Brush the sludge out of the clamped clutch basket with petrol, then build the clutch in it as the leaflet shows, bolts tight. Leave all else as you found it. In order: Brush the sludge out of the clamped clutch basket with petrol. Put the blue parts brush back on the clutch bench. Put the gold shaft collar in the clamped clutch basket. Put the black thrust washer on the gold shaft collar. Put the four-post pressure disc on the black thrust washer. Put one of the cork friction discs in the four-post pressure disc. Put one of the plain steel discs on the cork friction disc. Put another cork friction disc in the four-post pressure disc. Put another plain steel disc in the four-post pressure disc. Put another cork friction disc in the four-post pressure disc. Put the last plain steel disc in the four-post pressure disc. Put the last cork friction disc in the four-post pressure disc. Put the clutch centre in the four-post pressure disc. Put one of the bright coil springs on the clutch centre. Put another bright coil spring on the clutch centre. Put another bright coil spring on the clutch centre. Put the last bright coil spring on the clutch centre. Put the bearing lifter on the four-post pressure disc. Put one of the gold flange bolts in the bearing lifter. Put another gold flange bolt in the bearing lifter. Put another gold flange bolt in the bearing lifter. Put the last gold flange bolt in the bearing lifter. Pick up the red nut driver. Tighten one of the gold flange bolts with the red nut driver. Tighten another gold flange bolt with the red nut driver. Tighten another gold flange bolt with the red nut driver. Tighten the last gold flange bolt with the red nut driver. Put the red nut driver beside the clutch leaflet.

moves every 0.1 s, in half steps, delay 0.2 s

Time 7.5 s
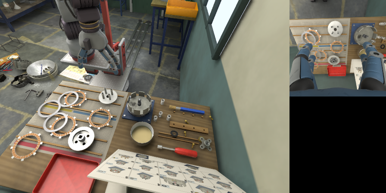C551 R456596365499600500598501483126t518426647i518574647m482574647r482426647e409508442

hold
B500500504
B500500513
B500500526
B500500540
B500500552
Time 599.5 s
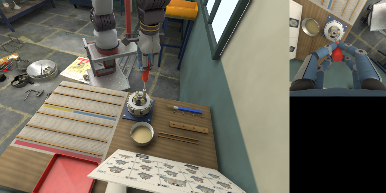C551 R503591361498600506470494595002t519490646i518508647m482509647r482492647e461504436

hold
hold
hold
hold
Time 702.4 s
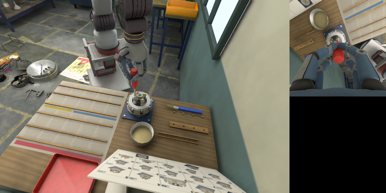C551 R492596353500600500415500553001t519492646i518508646m482508646r482492646e457503434

Rt500499500r500499500
R500502500500500500500t500502500r500501500
R500502500t500502500m500501500
Rt500499500i500502500m500502500r500499500
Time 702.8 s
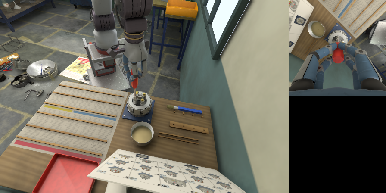C551 R492596353500600499446501584001t519491646i518508646m482508646r482492646e457503435

Rt500495500i500505500m500505500r500494500
Rt500492500i500508500m500507500r500491500
Rt500493500m500507501r500491501
Ri500507501m500507501r500495501
R500500500i500506501m500505501r500498500
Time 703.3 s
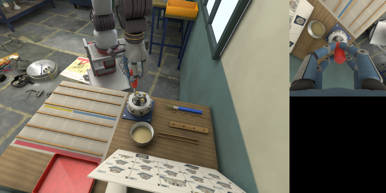C551 R492596353500600500446500584010t519486647i518512646m482513646r482487646e457503435

Rm500504501
hold
Ri500499500m500499500
R500500500500498500500
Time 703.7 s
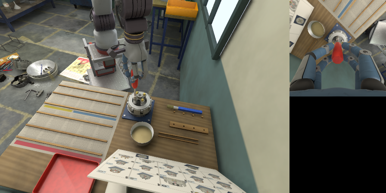C551 R492596353500600500446500584019t519484647i518519647m482518647r482484647e457503434

R500500500500482500500i500498500
R500500500500462500500
R500500500500430500500m500499500
R500500500500398500500
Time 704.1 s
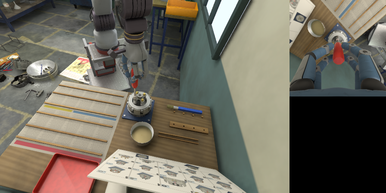C551 R492596353500600500441500581018t519484647i518517647m482518647r482484646e457503434

R500500500498384501500
R500500500498382501500
R500500500500380500500
R500500500501380502500
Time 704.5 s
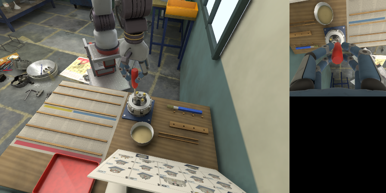C551 R492596353500600499401500516017t519484647i518517647m482517647r482484646e457503434

R500500500498382501500
R500500500498382501500
R500500500500380500500
R500500500500380500500
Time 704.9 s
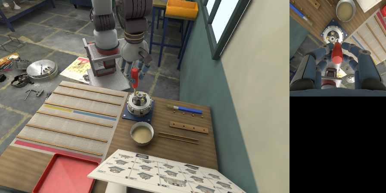C551 R492597353500600499425500433017t519484647i518517647m482517647r482484646e457503435

R500500500500382500500
R500500500498382501500
R500500500498380501500
R500498500499380502500
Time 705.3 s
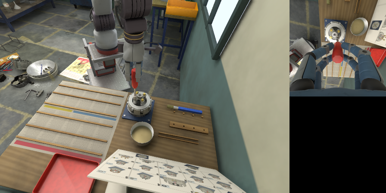C551 R493597353500600500505500400017t519484647i518517647m482517647r482484646e457503434

R500500500501382502500
R500500500500382500500
R500500500500380500500
R500500500498380501500
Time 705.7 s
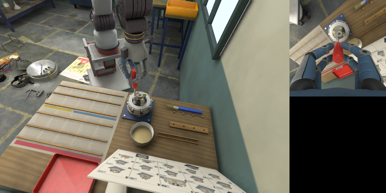C551 R493596353500600500574500432017t519484647i518517647m482517647r482484646e457503434

R500500500498380501500
R500500500501382502500
R500500500501382502500
R500500500498380501500
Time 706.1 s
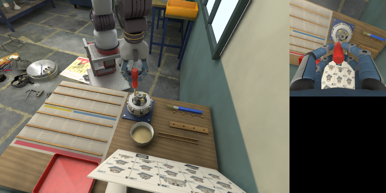C551 R492596353500600500597500526017t519484647i518517647m482517647r482484646e457503435

R500500500498380501500
R500500500500386500500
R500500500500426500500
R500500500500472500500
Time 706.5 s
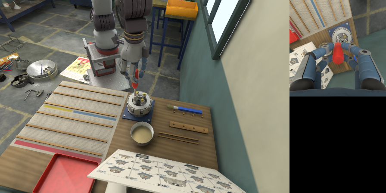C551 R492596353500600499550500586017t519484647i518517647m482517647r482484646e457503435

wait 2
Rt500501500i500498500m500498500r500501500
Rt500505500i500494500m500495500r500504500
Rm500494500
Rt500505500i500494500m500495500r500505500
